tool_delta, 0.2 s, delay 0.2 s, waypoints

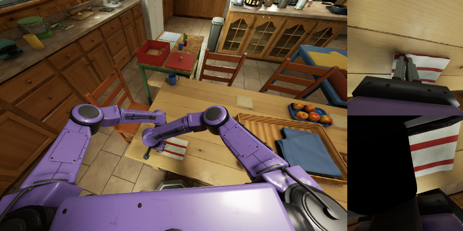R -82 753 244, 19 98 0, 94 -18 -29, 4. L -53 752 343, 15 98 -10, 95 -18 -27, 10. Base. Camera 783, 0 82 57, 100 0 0

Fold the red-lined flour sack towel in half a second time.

R499496503507500499498 L499496502507500501497 B500500500
